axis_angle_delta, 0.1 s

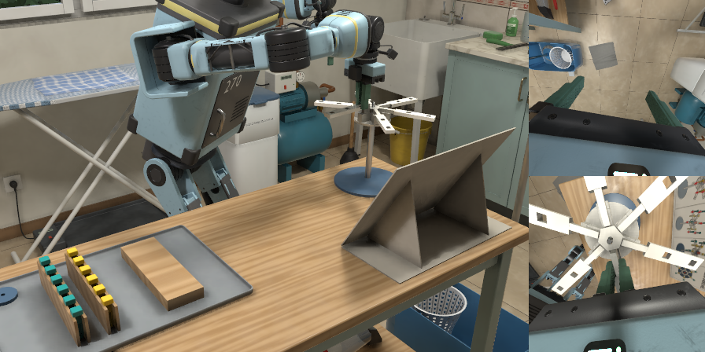R 474 21 257, 1 1 -100, 87 -49 0, 9. L 161 539 239, 0 0 -100, -77 64 0, 110. Base. Camera 911 -1512 770, -39 82 -42, 90 43 0

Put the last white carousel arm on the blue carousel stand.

right position: 0.1 0.1 -0.4; rotation: 0.91 -0.42 -0.06 0.2; gripper: 0.0
left position: 0.0 0.0 0.0
base: 0.0 0.0 0.0
